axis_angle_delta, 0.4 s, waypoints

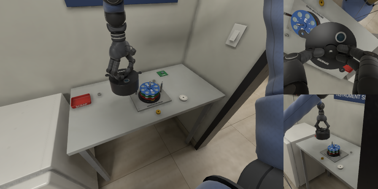R 659 -50 234, -1 -1 -100, -62 78 -1, 34, tips 0 -30 159, 15 26 160, -15 27 160. Base. Head -13 43. Camera 137 -23 569, 71 -17 -68, -23 -97 0

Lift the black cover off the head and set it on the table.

position: -1.8 6.7 -7.2; rotation: 0.99 0.13 0.07 0.5; gripper: 2.0; thumb: 0.0 1.2 -0.5; index: 0.0 -1.1 -0.4; middle: 0.0 -0.9 -0.3
base: 0.0 0.1 0.0
